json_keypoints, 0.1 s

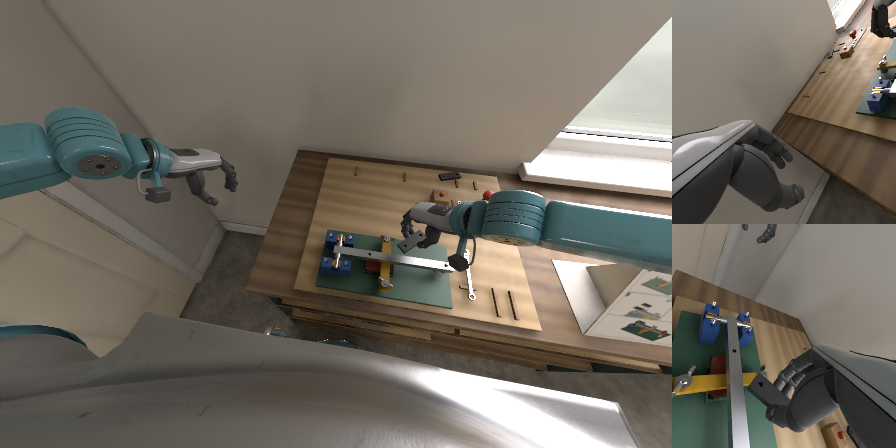R 416 -131 119, -1 -1 -100, 73 68 -1, 21, tips 15 28 124, 24 63 126, 6 63 125. L 411 320 199, 0 0 -100, -94 34 0, 33, tips 15 -23 124, 23 -70 126, 7 -71 126. Base. Camera 130 12 587, 53 9 -85, 17 -99 0
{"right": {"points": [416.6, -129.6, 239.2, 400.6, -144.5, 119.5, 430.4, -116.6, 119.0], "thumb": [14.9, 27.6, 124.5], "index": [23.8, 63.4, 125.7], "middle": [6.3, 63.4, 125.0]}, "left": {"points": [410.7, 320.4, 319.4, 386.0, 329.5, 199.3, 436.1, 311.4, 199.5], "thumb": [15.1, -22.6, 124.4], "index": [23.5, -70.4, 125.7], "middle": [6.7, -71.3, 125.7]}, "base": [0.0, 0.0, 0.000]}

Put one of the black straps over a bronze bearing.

{"right": {"points": [415.5, -92.3, 239.2, 404.4, -99.1, 119.2, 426.0, -84.7, 119.2], "thumb": [16.3, 44.5, 119.9], "index": [22.6, 55.0, 123.3], "middle": [5.4, 55.9, 122.1]}, "left": {"points": [410.7, 320.6, 319.2, 386.1, 329.6, 199.1, 436.0, 311.6, 199.2], "thumb": [15.0, -22.3, 124.4], "index": [23.4, -70.4, 125.7], "middle": [6.6, -71.5, 125.7]}, "base": [-0.1, 0.2, 0.000]}
